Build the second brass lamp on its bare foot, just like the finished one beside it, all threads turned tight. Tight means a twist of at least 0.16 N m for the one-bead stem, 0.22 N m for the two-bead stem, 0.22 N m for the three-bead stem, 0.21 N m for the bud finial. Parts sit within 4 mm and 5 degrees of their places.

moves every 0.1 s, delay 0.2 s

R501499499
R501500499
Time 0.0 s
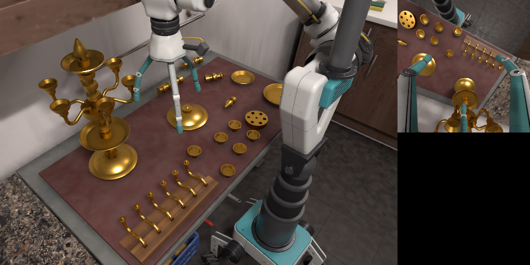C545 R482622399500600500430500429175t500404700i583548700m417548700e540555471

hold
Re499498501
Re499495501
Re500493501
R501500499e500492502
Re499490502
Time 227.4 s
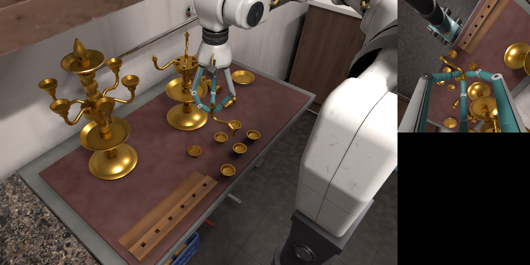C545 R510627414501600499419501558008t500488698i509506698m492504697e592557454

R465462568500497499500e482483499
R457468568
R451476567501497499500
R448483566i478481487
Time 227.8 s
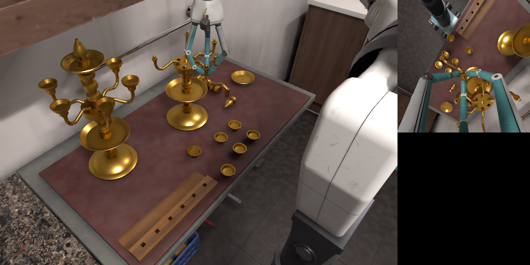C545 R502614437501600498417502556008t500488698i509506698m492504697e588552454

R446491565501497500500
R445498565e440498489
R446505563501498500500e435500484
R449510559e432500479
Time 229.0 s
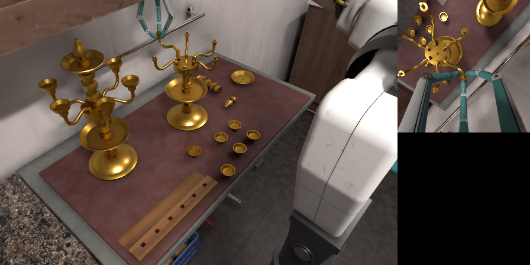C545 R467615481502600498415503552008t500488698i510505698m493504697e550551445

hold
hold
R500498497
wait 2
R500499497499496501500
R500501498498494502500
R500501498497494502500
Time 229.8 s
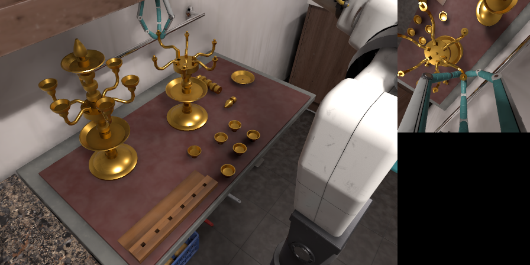C545 R467615481502600499415503552008t500488698i510505698m493504697e550551445

hold
hold
hold
Ri478480487m520489491
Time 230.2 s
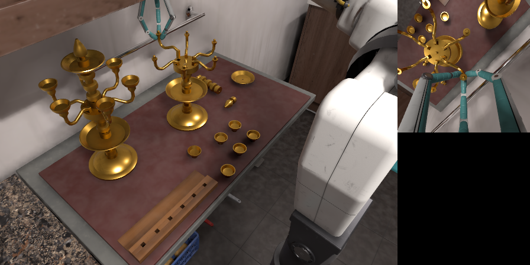C545 R467616481501600496412502547008t500488698i510505698m493504697e550552445

hold
hold
R500499498
R499499499
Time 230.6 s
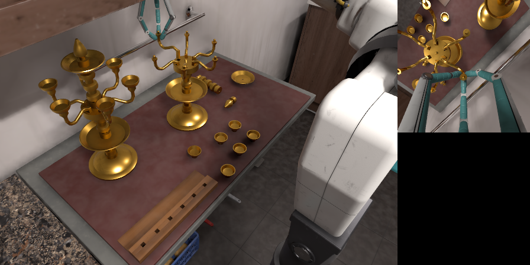C545 R467616480500600496412502547008t500488698i510505698m493504697e550552445

hold
R499500499t501521492m519489492
R500501499
R500502498
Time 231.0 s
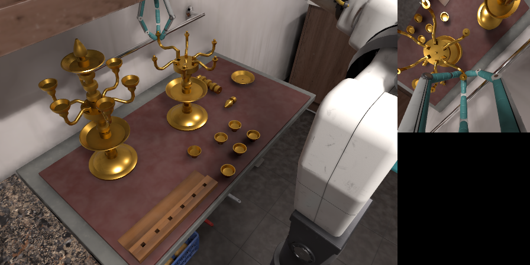C545 R466616481500600496412502547008t500488698i510505698m493504697e550552444

R501503498
R501504498
R501504498
R502504498
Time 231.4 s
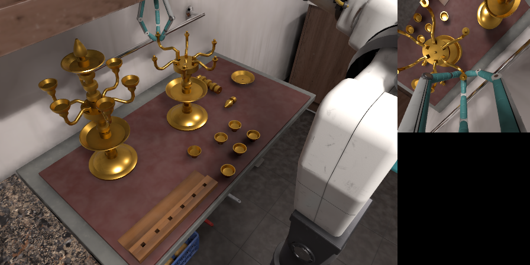C545 R466617481500600496412502547008t500488698i510505698m493504697e549553444

R502502497
hold
hold
hold
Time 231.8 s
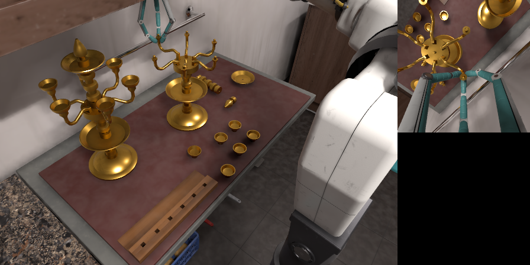C545 R466619481501600496412502547008t500488698i510505698m493504697e550554445

hold
Rt501521492i477480487m518489492
R500499498
R500501498
R500504498
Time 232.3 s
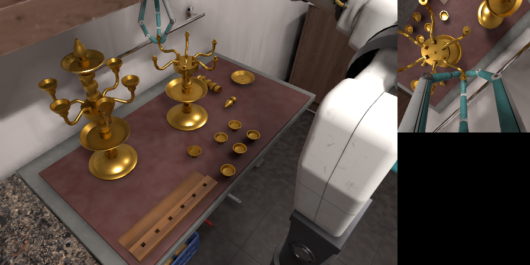C545 R467619481500600496412502547008t500488698i510505698m493504697e550554445

R500506498
R500507498
hold
hold
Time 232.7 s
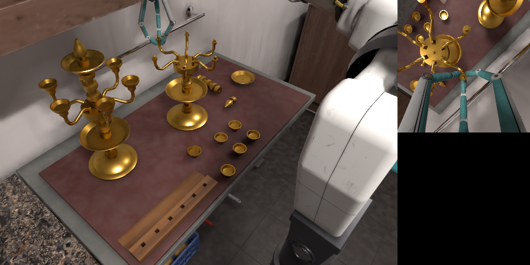C545 R466621481501600496412502547008t500488698i510505698m493504697e550555445

R501499497501500500500
hold
hold
hold
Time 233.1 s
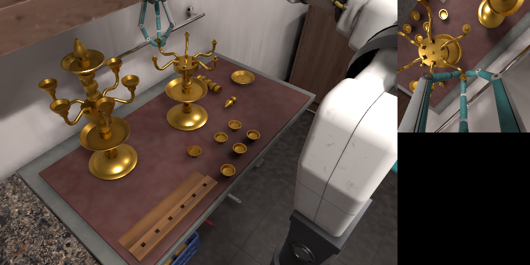C545 R466622481501600496412502547008t500488698i510505698m493504697e550555445

Rt501521491i476480486m517490492
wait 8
Rt500511496i488489494m508495497
Rt500499500i500500501m500500501
R500498498i501500500m499500500
Rt500499500i501500500m499501500
Rt500498500i501500499m499501499
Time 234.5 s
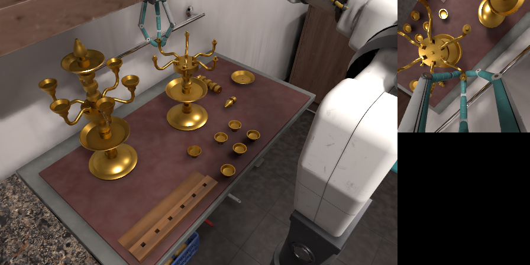C545 R466622481500600496412502547010t500487698i510506698m492504698e551555445

Rt500498500i502501500m498501500
Rt500490500i509505500m490506500
Rt500484501i514508501m485509501
Rt500481501i517510501m481511501
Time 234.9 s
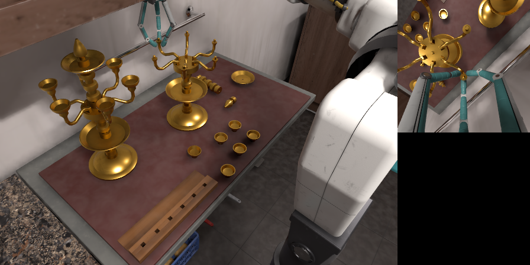C545 R466622481501600496412502547015t500484698i513507698m490506698e550555445

Rt500488501
hold
hold
hold
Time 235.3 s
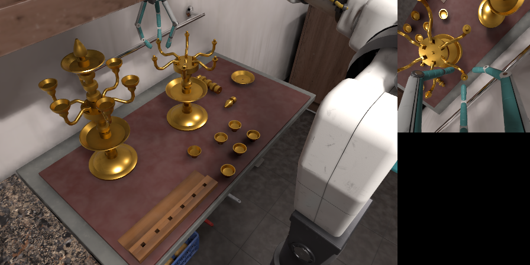C545 R466622481501600496412502547056t500465699i530517699m471517699e550555445

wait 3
R501491498
R500480499
R508468493500499500500
R522462481500498500500e526482511
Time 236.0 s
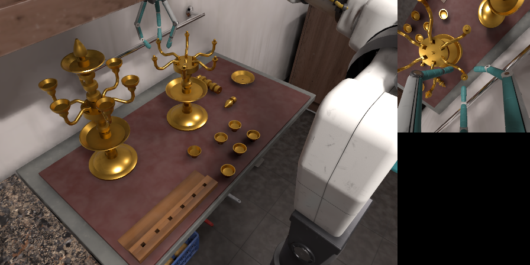C545 R466620481500600496412502547059t500464699i531518699m469518699e550555445

R539464467500494499500
R552471455500489499500
R559484447499485499500
R559496442499482498500e562504514
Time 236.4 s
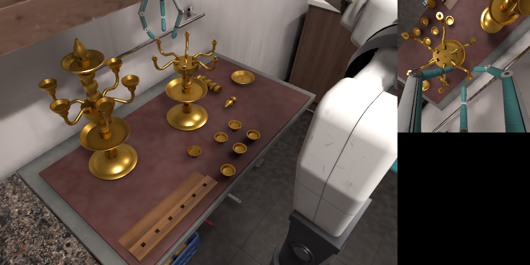C545 R474610475501600497410502543059t500464699i531518699m469518699e558550448

R557508440499481498500e557508510
R553519438498480498500e551509506
R548530438498480498500
R543539439498480498500
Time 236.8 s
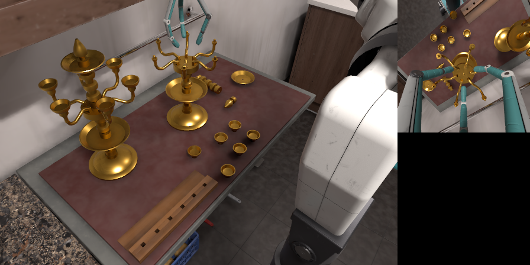C545 R495610455503600498403503522059t500464699i531518699m469518699e583551454

R537547442498480498500
R532553444498481498500
R529558446498481498500
R526561448498482498500
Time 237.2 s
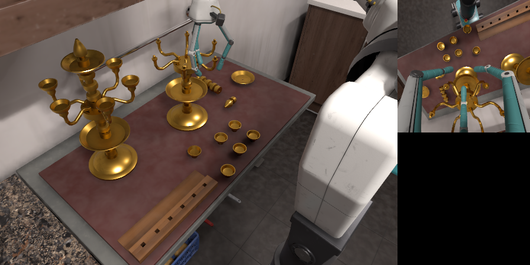C545 R507622438505600497400505502059t500464699i531518699m469518699e592556454

R522563450498483498500e506528498
R519565452499484499500
R517566453499484499500
R516569454499484499500
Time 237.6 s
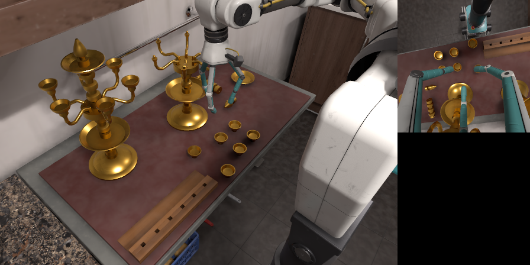C545 R516645420508600497402507480059t500464699i531518699m469518699e596567454

R514568455499485499500
R513567458499487500500
R510560462499489500500e492536491
R509549469499493500500e494528492
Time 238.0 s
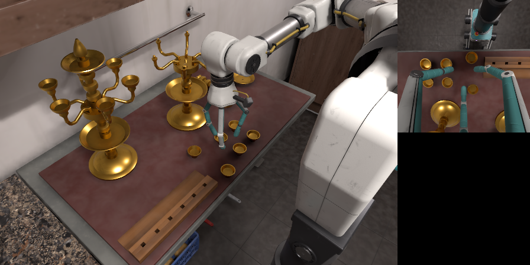C545 R520665407510599497407508465059t500464699i531518699m469518699e593577452

R506534478
R503519487
hold
hold
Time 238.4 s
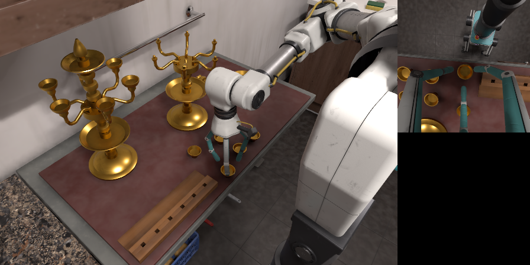C545 R523681398510599497410508458059t500464699i531518699m469518699e589589449

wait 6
R500499500
hold
hold
hold
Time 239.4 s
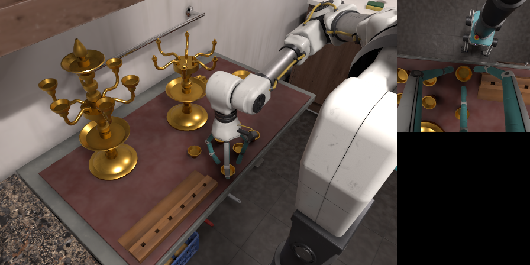C545 R523682397510599497410508458059t500464699i531518699m469518699e590589449

hold
R500504498
R500509498
R501514498
R501514499
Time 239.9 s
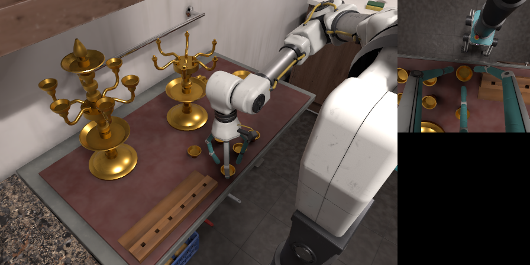C545 R523682398510599497410508458059t500464699i531518699m469518699e590589449

R501511499
hold
hold
hold
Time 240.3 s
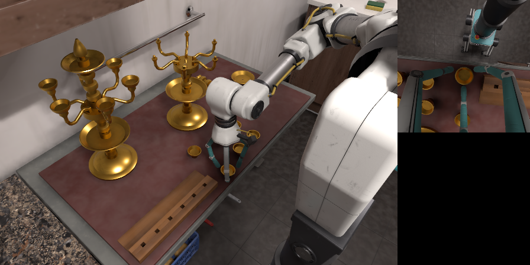C545 R524687397510599497410508458059t500464699i531518699m469518699e590591448

hold
Rt500505500i495497500m504498500
Rt500511500i491495500m509495500
Rt500504499i494497499m506497499
Rt500500501i499500500m500500501
Rt500503500i497499500m502499500
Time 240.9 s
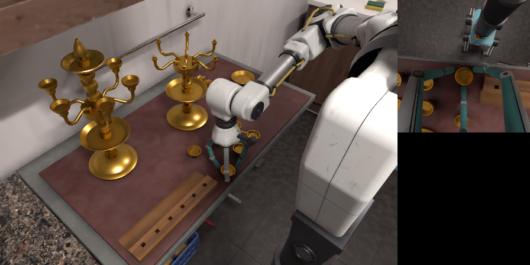C545 R524687397510599497410508458045t500471699i525515699m475515699e590592448

Rt500506499i493496499m506496499
Rt500513496i484490495m517490495
Rt500502500i498499500m502499500
Rt500509498i490494497m510494497
